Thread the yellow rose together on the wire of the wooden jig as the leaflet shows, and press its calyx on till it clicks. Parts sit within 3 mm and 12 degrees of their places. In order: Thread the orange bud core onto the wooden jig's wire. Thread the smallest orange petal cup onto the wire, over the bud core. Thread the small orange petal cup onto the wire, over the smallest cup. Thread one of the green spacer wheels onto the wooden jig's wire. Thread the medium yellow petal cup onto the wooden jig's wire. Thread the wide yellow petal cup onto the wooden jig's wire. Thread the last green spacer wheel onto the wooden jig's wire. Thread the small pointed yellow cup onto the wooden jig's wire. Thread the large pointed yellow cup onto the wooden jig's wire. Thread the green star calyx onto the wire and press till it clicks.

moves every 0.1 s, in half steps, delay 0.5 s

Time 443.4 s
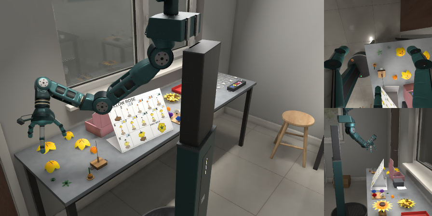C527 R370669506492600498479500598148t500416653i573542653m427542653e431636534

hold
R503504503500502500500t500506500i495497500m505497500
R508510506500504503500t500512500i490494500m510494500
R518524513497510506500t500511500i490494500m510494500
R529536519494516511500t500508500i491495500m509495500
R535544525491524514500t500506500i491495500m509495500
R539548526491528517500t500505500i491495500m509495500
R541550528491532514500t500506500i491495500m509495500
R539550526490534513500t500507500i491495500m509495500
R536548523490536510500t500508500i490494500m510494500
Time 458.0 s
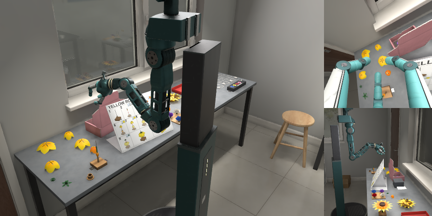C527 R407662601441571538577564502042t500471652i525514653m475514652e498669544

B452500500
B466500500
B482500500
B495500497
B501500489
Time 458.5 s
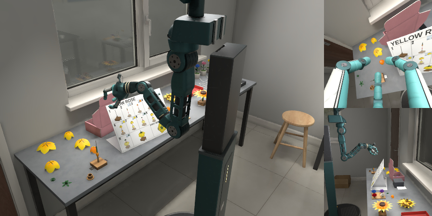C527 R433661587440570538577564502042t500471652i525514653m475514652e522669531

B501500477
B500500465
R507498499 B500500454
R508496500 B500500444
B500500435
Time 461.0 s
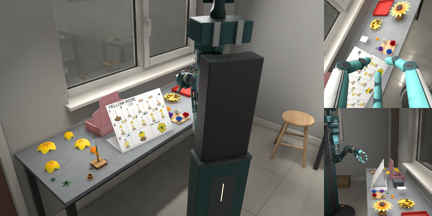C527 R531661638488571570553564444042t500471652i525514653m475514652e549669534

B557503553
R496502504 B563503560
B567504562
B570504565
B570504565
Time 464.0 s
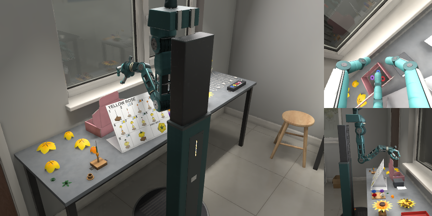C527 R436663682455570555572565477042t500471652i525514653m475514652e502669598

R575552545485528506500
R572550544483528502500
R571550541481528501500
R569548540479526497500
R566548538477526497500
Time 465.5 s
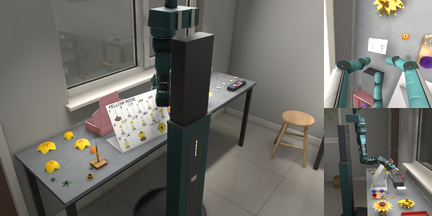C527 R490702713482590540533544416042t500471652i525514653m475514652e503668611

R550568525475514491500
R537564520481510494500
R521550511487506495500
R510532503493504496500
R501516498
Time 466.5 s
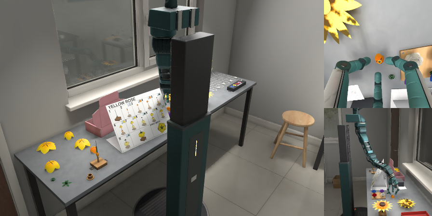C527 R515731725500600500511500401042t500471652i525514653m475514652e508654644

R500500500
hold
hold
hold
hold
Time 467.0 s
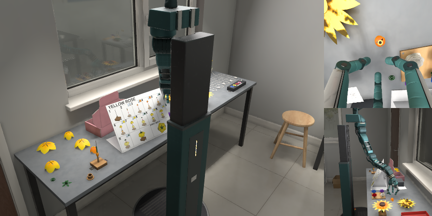C527 R515732724500600500511500401042t500471652i525514653m475514652e508654644

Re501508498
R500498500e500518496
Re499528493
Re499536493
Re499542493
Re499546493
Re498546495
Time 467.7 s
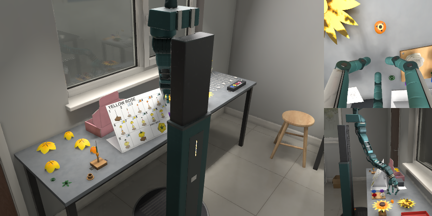C527 R515732725500600500511500401042t500471652i525514653m475514652e508655644

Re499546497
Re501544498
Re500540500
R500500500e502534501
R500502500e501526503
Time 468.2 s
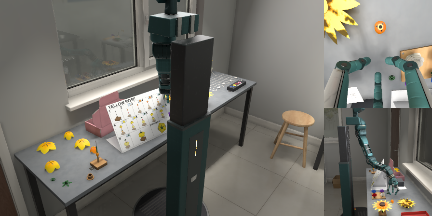C527 R515732724500600500511500401042t500471652i525514653m475514652e508664642

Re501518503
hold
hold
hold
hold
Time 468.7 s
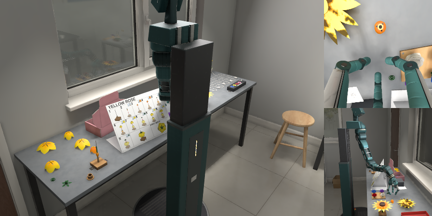C527 R515732724500600500511500401042t500471652i525514653m475514652e508675641

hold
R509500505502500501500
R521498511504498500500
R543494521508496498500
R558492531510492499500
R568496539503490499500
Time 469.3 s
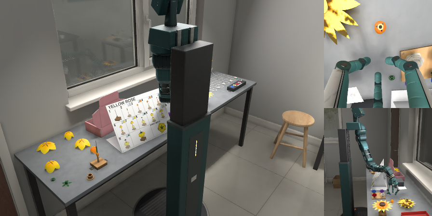C527 R515732724500600500511500401042t500471652i525514653m475514652e508677641

R564502542493490501500
R548504533490494501500
R528506520493496501500
R511506508497498501500
hold
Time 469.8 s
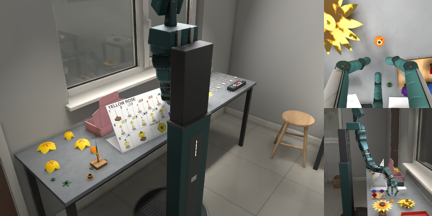C527 R524731730501600505515505401042t500471652i525514653m475514652e511675644

R500500500
hold
hold
R501510503
R503518506
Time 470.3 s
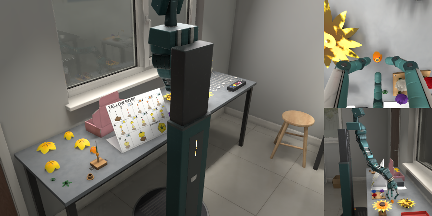C527 R533732736500600499520500402042t500471652i525514653m475514652e519664656

R503526506501500498500
R502530505
R499528502
R500522500
hold
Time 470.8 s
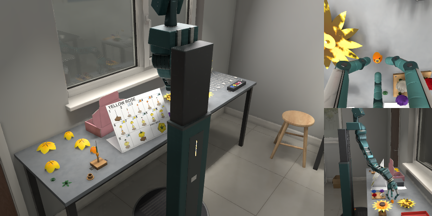C527 R533733736500600500520500402042t500471652i525514653m475514652e519664656

hold
hold
Rt500505500i495497500m504498500
hold
Rt500505500i495497500m504498500
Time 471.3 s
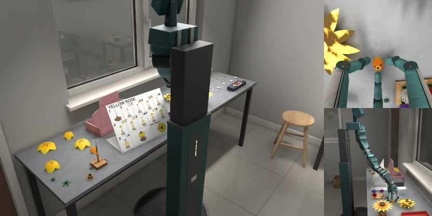C527 R533740737500600500520500402042t500471652i525514653m475514652e520660659

Rt500505500i495497499m504498500
Rt500505500i495497500m504498500
Rt500505500i495497500m504498500
Rt500501500i499499500m501500500
Rt500503498i495497497m505497498
Rt500507497i491495495m509495496
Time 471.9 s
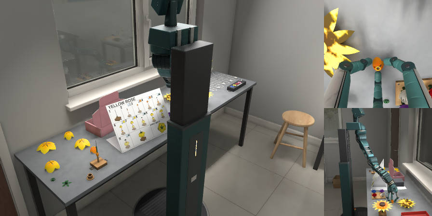C527 R533740737500600500520500402032t500475652i521512653m478512652e520660659

Rt500507497
hold
Rt500505498i494496497m506496497
Rt500504499i495497498m505497498
hold
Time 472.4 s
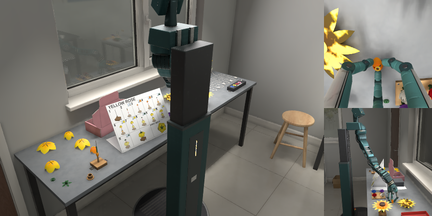C527 R533740737500600500519500402025t500479652i517510653m481511653e520660659

hold
R500496500t500504498
R500486500e500490500
R498470499e500472500
R500454500e500458500
R498444499e498460495
R501444498e500460496
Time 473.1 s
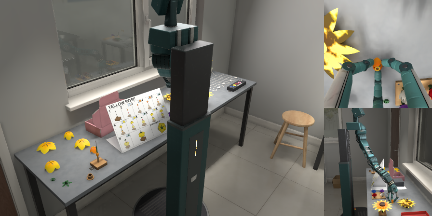C527 R533740737500600500520500402023t500480653i517510652m482510652e520660659

R500450500e501456498
R500454500e500454500
R500456500e500454500
R498456499i494497497m505497497e500454500
R498456499e501452503
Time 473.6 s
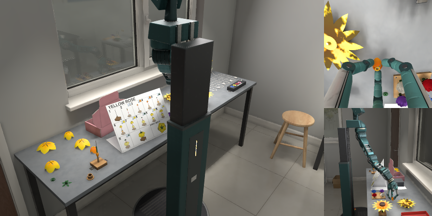C527 R533731737500600500520500402023t500480652i516509652m482510652e520654659

R498462499e502448505
R500476500e502456508
Rt500504498e502478505
Rm505497498
Ri494496497
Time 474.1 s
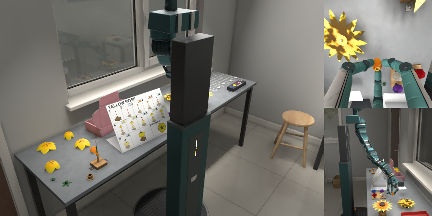C527 R533719737500600500520500402022t500481652i516509652m483510652e519642658

hold
Rm506496498
R498494499
R496484498500498500500t500504498m506496497
R485472490500494500500
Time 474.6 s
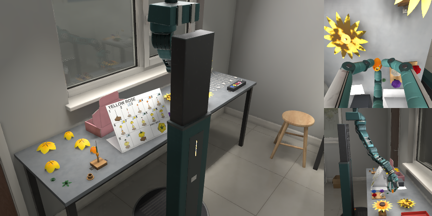C527 R533714737500600500520500402022t500481652i516509652m483510651e520634659

R469458478500490500500
R448448462500488500500
R432442449502484501500
R421444441502480501500
R417446439503478499500
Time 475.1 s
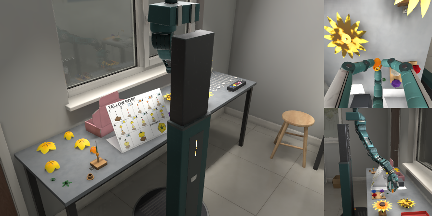C527 R533713736500600500520500402021t500481651i516509652m483510652e519635658

R416450441501476498500
R414454440500474500500
R412456441499472502500t500504499i493495497
R413456439501470503500
R414458440502470501500
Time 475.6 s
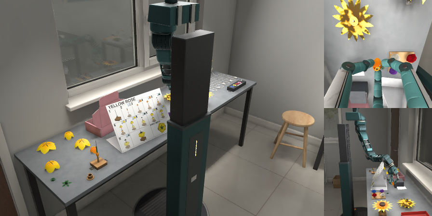C527 R520700727500600502532502405021t500481651i516509652m483510651e512649645

R415460438502468501500
R415464438500468500500
R417466435500468500500
R420468434499468502500
R424470429499466502500
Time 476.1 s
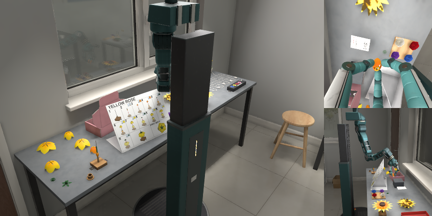C527 R498688711500600504553503415020t500481652i515509652m484510651e504656633

R428472427500466500500i494495496
R430476423502464501500i494495496
R433478423499464502500i494495497
R435482422499466502500i495495497
R437484418499466502500
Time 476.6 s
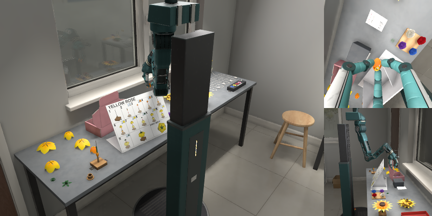C527 R477679695499600506574504433020t500481652i515509652m483510651e498659625

R441486416499464502500i494495497m505496498
R444488415497464501500i494495497
R447490412498464499500i495495497
R450492412498466499500i495495497m505496497
R453494411499466502500i495495497m505496497
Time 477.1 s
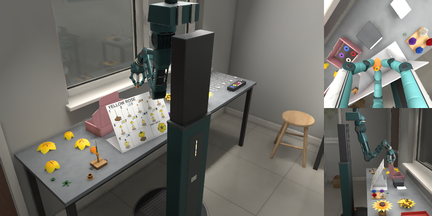C527 R460673675497600506591505459020t500481652i515509652m483510651e494660619

R454496409497464501500i495495497m505496497
R457500406497464501500i495495497m505496497
R458502405498464499500i495495497m505496498
R461502404498466499500i495495497m505496498
R463504405497466501500i495495497m505496498
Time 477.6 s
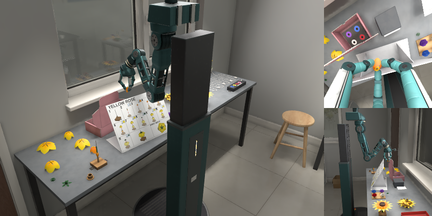C527 R446670653496600505599504489020t500481652i515509652m483510652e491661612

R464506403497466501500i495495497m505496497
R466508400498466499500i495495497m505496497
R466510400496466498500i495495497m505496497
R466512400496468498500i495495497m505496498
R467514398498468499500i495495497m505496498
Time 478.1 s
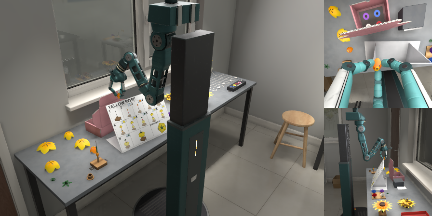C527 R435670629496600503598504520020t500481652i515509651m483510651e490662606

R465518397498468499500i495495497m505496498
R465522397498470499500i495495497m505496497
R465526397499470497500i495495497m505496497
R467532398499472497500i495495497m505496497
R465540401498474499500i495495497m505496498
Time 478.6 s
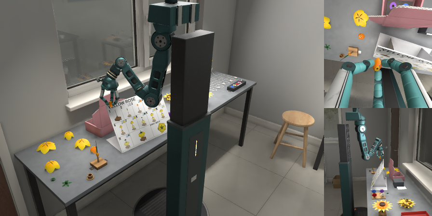C527 R426672603497600501588503548020t500481652i515509651m483510651e488662601

R466552407498476499500i495495497m505496498
R473560419498478499500i495495497m505496498
R480566441498482499500i495495497m505496497
R487562466499488502500i495495497m505496497
R492546485499492502500i495495497m505496497
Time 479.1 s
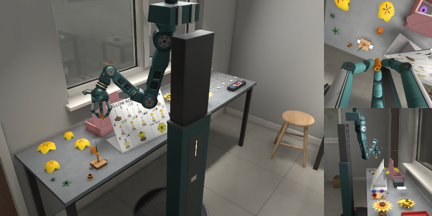C527 R417678577499600501572500570020t500481652i515509651m483510651e482661595

R497528496i495495497m505496498
Ri495495497m505496498
R499504502i495495497m505496498
Rt500504498i495495497m505496497
Ri495495497m505496497
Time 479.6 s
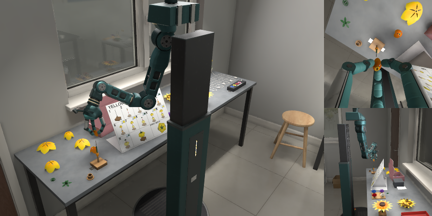C527 R411693559500600501558499581020t500481652i515509651m483510651e480660590

Ri495495497m505496497
Ri495495497m505496498
R500506500i495495497m505496498
R500516500i495495497m505496498
R500528500i495495497m505496497
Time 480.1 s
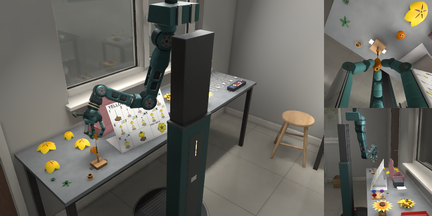C527 R411696558500600500557500582020t500481652i515509651m483510651e481660591

R500538500500498500500i495495497m505495497
R502540501i495495497m505495497
R500534500i495495497m505496497
R500524500i495495497m504496497
R500520500i495495497m504496498
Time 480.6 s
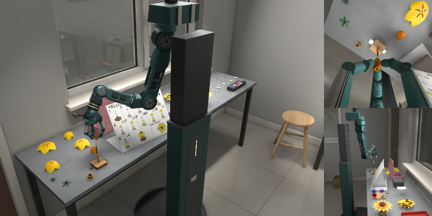C527 R411698558500600500557500582020t500482651i515509651m483510652e481661591

R500514500i495495497m504496498
Ri495495497m504496498
Ri495495497m505495498
Ri495495497m505495498
Ri495495497m505495497
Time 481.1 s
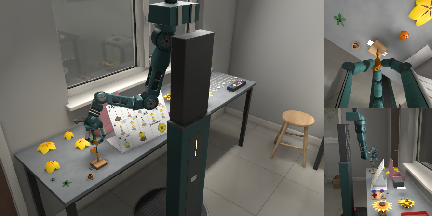C527 R411706558500600500556500583020t500482651i515509651m483510651e483661591

R500504500i496495498m504496498
R501512503500502500500i497496498m503496498
R501522503t500503499i497496498m503497499
R499532502i497496498m502497499
R500534500i497496498m502497499
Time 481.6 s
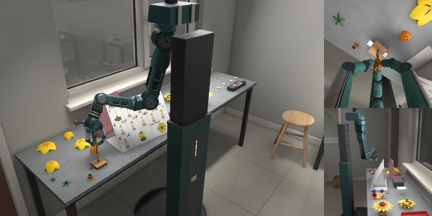C527 R411708558500600500556500583020t500482651i515509651m483510651e483661592

R500532500i497496498m503497498
R501530498i497496498m503497498
R500532500i497496498m502497498
R500534500i497496498m502497499
R500534500t500502499i497496498m502497499
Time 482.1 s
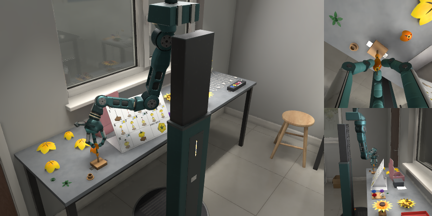C527 R411712558500600500557500582021t500482651i515509652m483510652e484661592

R500530500i497497499m503497499
R502524501i498497499m503497499
R500514500t500502499i499498499m501498499
Rt500501500i500500499m500500499
R500502500t500499500i501500500m499501500
